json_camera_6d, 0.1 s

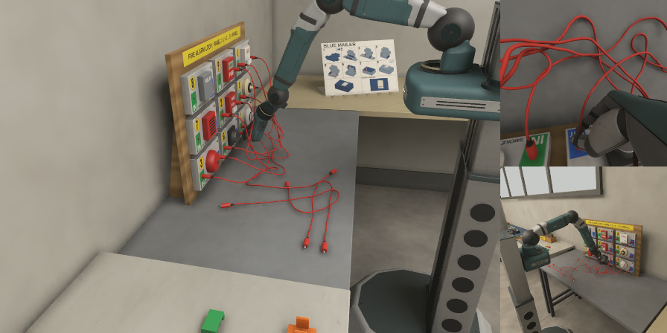R -22 -129 1516, -60 3 80, -6 99 -8, 0, tips 17 38 123, 17 54 125, 7 45 63. Base. Camera 1442, -4 -89 -45
{"arm": {"position": [-0.022, -0.129, 1.516], "rotation": [0.796, 0.101, 0.597, -0.064, 0.994, -0.084], "gripper": 0.000, "thumb": [0.017, 0.038, 0.123], "index": [0.017, 0.054, 0.125], "middle": [0.007, 0.045, 0.063]}, "base": [0.000, 0.000, 0.000]}

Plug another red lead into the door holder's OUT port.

{"arm": {"position": [-0.026, -0.132, 1.516], "rotation": [0.789, 0.106, 0.605, -0.072, 0.994, -0.080], "gripper": 0.000, "thumb": [0.017, 0.051, 0.119], "index": [0.019, 0.041, 0.119], "middle": [0.007, 0.045, 0.063]}, "base": [0.000, 0.000, 0.000]}
